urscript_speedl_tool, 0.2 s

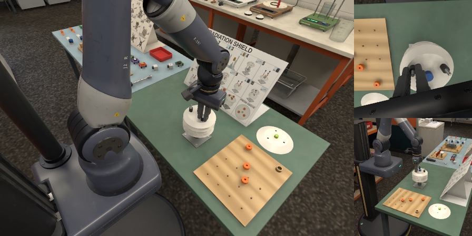R 99 486 475, 0 100 0, -81 0 58, 13. Base. Camera 644, 1 72 69, 100 -2 0

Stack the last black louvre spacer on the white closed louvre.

speedl(in_tool([-0.002, -0.004, -0.003, 0.00, 0.00, 0.00]), a=5)
rq_move(191)
set_base([0.000, 0.000, 0.00])
